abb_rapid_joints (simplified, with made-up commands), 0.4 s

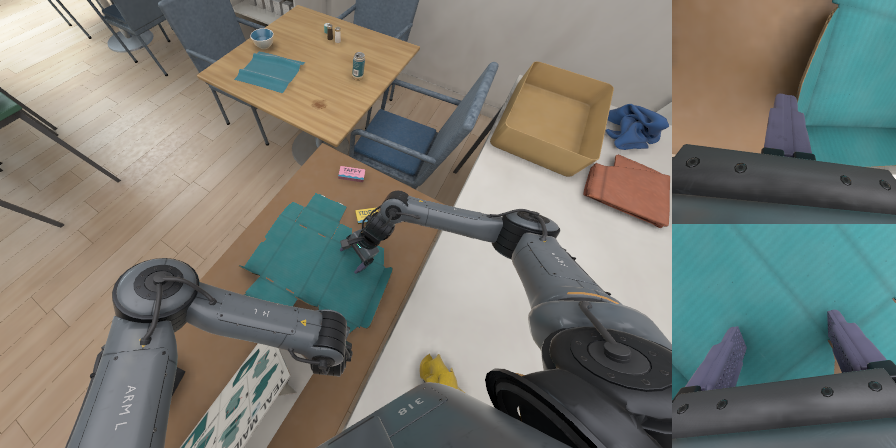R joints 37 47 -65 96 -63 -12 -155, 394 -170 19, -4 42 -91, 99 12 0, 86. L joints 78 -3 -126 121 -60 -38 67, 195 -18 58, 11 -15 -98, 60 -78 18, 0. Torso joints 479. Base. Camera 215 -25 809, 38 -18 -91, -42 -91 0
T_ROB_R: MoveAbsJ [37.5,47.2,-65.0,95.9,-62.7,-12.4,-155.5], v10, fine, tool0;
T_ROB_R: g_MoveTo 85.8;
T_ROB_L: MoveAbsJ [77.7,-3.3,-125.7,120.9,-60.2,-37.9,66.7], v10, fine, tool0;
T_ROB_L: g_MoveTo 0.0;
Set_torso [478.7];
Set_base [0.0,0.0,0.0];

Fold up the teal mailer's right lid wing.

T_ROB_R: MoveAbsJ [36.7,47.4,-65.4,96.0,-61.8,-12.9,-156.3], v20, fine, tool0;
T_ROB_R: g_MoveTo 86.1;
T_ROB_L: MoveAbsJ [78.4,-4.7,-125.5,116.3,-54.7,-39.6,61.3], v150, fine, tool0;
T_ROB_L: g_MoveTo 0.3;
Set_torso [477.5];
Set_base [0.2,0.0,0.0];
